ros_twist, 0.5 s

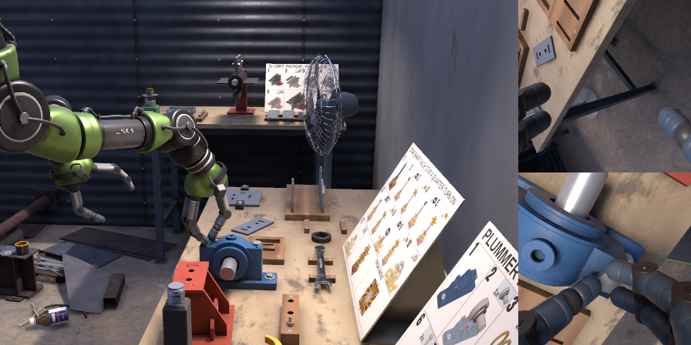R 464 58 910, -1 0 -100, -96 -29 1, 4, tips 0 -11 145, 12 10 146, -12 11 147. L 282 244 938, 70 14 -70, -68 -19 -71, 80, tips 0 50 145, 12 -48 146, -12 -48 146. Base. Camera 288 -1049 1350, 24 93 -27, 97 -25 0

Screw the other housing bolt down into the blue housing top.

right_twist: {linear: {x: -0.002, y: -0.004, z: -0.003}, angular: {x: -0.01, y: 0.01, z: -1.70}}
right_gripper: {position: 0.004}
right_thumb: {thumb_x: 0.000, thumb_y: 0.000, thumb_z: 0.000}
right_index: {index_x: 0.000, index_y: 0.000, index_z: 0.000}
right_middle: {middle_x: 0.000, middle_y: 0.000, middle_z: 0.000}
left_twist: {linear: {x: -0.001, y: 0.000, z: 0.000}, angular: {x: 0.00, y: 0.00, z: 0.00}}
left_gripper: {position: 0.080}
left_thumb: {thumb_x: 0.000, thumb_y: 0.000, thumb_z: 0.000}
left_index: {index_x: 0.000, index_y: 0.000, index_z: 0.000}
left_middle: {middle_x: 0.000, middle_y: 0.000, middle_z: 0.000}
cmd_vel: {linear: {x: 0.000, y: 0.000}, angular: {z: 0.000}}
